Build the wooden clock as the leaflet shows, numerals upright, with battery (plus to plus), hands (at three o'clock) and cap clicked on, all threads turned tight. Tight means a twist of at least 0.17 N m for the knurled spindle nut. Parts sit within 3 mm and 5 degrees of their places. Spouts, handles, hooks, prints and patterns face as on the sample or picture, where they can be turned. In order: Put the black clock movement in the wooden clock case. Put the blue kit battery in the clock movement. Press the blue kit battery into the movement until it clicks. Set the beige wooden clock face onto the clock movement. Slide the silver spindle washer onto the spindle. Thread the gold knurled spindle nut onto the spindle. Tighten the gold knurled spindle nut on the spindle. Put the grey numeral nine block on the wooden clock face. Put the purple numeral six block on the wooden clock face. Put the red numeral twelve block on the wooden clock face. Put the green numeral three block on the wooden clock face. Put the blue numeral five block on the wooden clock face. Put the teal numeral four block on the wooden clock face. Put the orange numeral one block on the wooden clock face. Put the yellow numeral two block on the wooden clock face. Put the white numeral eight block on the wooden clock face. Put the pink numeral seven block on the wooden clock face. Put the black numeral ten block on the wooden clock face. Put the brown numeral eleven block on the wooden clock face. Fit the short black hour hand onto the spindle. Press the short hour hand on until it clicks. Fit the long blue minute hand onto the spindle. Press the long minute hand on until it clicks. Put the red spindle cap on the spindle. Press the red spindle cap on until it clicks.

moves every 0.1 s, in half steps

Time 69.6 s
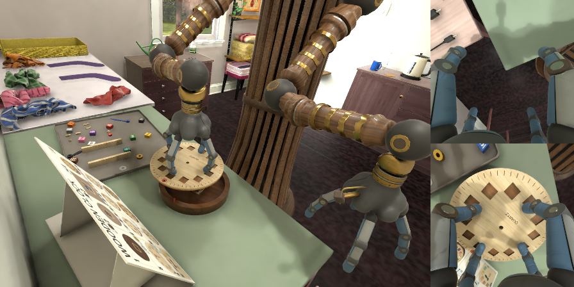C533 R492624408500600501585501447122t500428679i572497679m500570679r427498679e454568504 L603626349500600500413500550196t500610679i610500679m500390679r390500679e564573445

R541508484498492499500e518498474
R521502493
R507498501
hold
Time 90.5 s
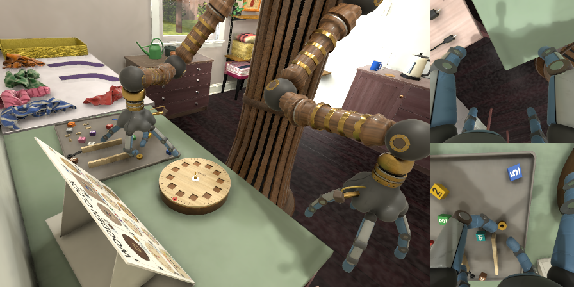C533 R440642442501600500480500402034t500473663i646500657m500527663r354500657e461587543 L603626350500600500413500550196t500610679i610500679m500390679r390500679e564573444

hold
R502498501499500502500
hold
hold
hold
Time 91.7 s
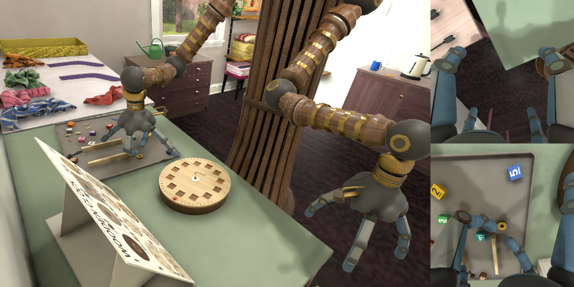C533 R440642442500600500480500402034t500473663i646500657m500527663r354500657e462588543 L603625350500600500413500550196t500610679i610500679m500390679r390500679e564573445

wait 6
R502502501
R502510501500498500500
R502518501
R502524501
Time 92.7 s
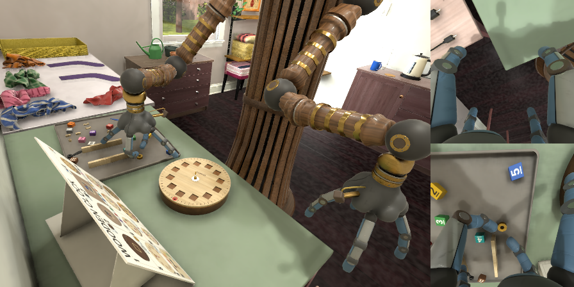C533 R440644442500600500481500402034t500473663i646500657m500527663r354500657e462588543 L603625350500600500413500550196t500610679i610500679m500390679r390500679e564573444

R502526501
R503524502
R502516501
R502510501
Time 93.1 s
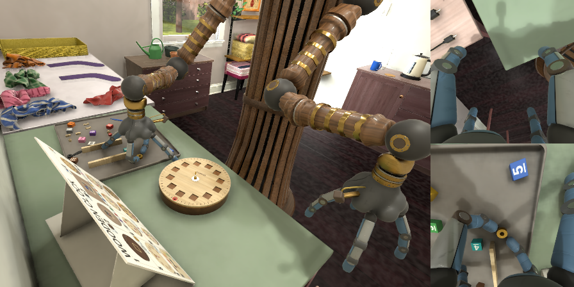C533 R440650442500600500481500402034t500473663i646500657m500527663r354500657e464589543 L603625350500600500413500550196t500610679i610500679m500390679r390500679e564573445

R502504501
hold
hold
Rt500505500m500495500
hold
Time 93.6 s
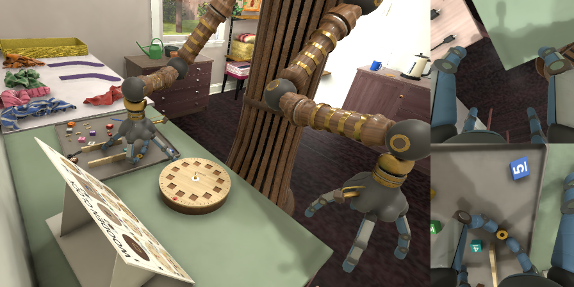C533 R440651442500600500481500402032t500474663i646500657m500526663r354500657e464589543 L603625350500600500413500550196t500610679i610500679m500390679r390500679e564573444

Rt500505500m500495500
Rt500505500m500495500
Rt500505500m500495500
Rt500505500m500495500
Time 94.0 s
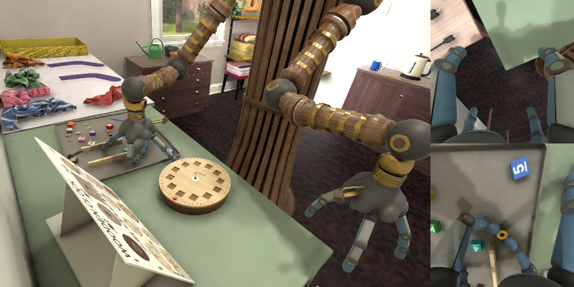C533 R440651442500600500481500402020t500481663i646500657m500520663r354500657e464589543 L603625350500600500413500550196t500610679i610500679m500390679r390500679e564573444

Rt500501499i500500501m500498498r501500501
Rt500502497i497500503m500495495r505500504
Rt500504495i492500506m500492493r507500506
Ri492500506r508500506
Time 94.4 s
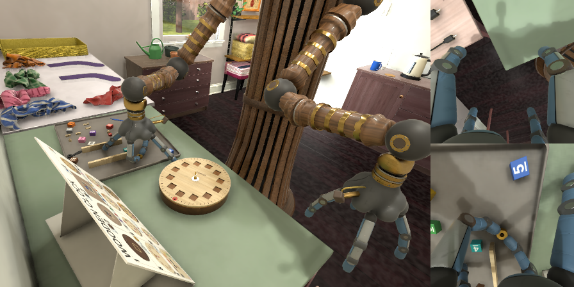C533 R440651442500600500481500402018t500481662i643500660m500519662r358500660e464589543 L603626350500600500413500550196t500610679i610500679m500390679r390500679e564573444

Rt500505497i492500506m501493496r508500506
Ri492500506r508500506
Ri492500505r508500506
Ri492500505r508500505
